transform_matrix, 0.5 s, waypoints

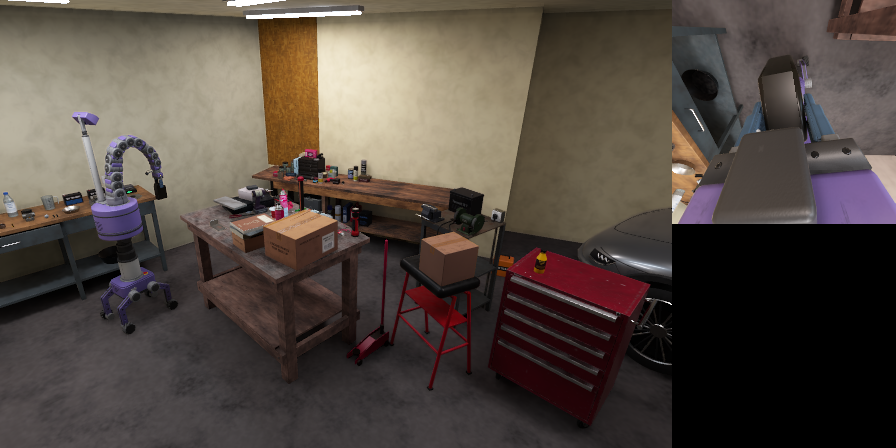R 420 -1 258, 0 1 -100, 0 -100 -1, 54. Base. Camera -1486 -3267 1391, 75 52 -40, 57 -82 0
matrix: 1.000 -0.005 -0.001 0.420 -0.005 -1.000 0.007 -0.001 -0.001 -0.007 -1.000 0.258; gripper: 0.054
base: 0.000 0.000 0.000

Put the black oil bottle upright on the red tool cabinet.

matrix: 1.000 -0.005 -0.001 0.419 -0.005 -1.000 0.007 -0.002 -0.001 -0.007 -1.000 0.260; gripper: 0.047
base: -0.052 -0.074 -0.008
